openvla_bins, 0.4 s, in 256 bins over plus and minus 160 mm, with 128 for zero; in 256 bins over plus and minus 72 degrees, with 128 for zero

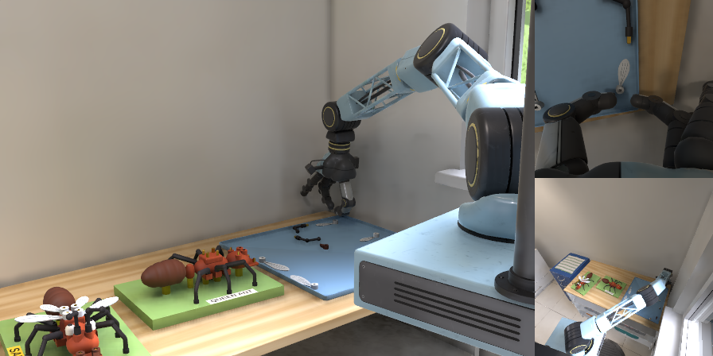R 189 91 1935, -4 94 35, -43 -33 84, 20, tips 0 -23 158, 30 124 157, 0 21 160, -30 123 159. Camera 1361, -2 -97 -23

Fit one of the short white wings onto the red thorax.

130 149 132 128 127 129 35 128 128 128 128 128 128 128 128 128 128 128 128
